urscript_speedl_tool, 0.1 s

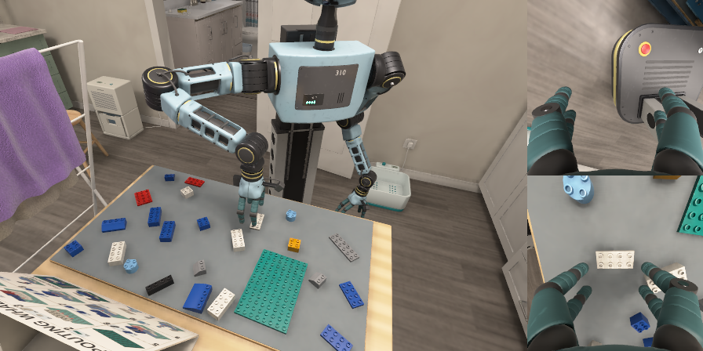R -19 619 606, 0 100 0, -23 0 -97, 69, tips 19 -43 131, 19 43 132, -19 43 132, -19 -43 132. L 461 1030 1002, -17 98 -3, -96 -18 -20, 112, tips 19 66 131, 19 -66 131, -19 -66 131, -19 66 131. Base. Camera 1499, 2 62 78, 100 -3 0

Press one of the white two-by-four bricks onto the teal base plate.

speedl(in_tool([-0.001, 0.004, 0.081, 0.00, 0.00, 0.04]), a=5) # right
rq_move(95) # right
set_thumb([0.000, 0.000, 0.000]) # right
set_index([0.000, 0.000, 0.000]) # right
set_middle([0.000, 0.000, 0.000]) # right
set_ring([0.000, 0.000, 0.000]) # right
speedl(in_tool([0.000, 0.000, 0.000, 0.00, 0.00, 0.00]), a=5) # left
rq_move(0) # left
set_thumb([0.000, 0.000, 0.000]) # left
set_index([0.000, 0.000, 0.000]) # left
set_middle([0.000, 0.000, 0.000]) # left
set_ring([0.000, 0.000, 0.000]) # left
set_base([0.000, 0.000, 0.00])
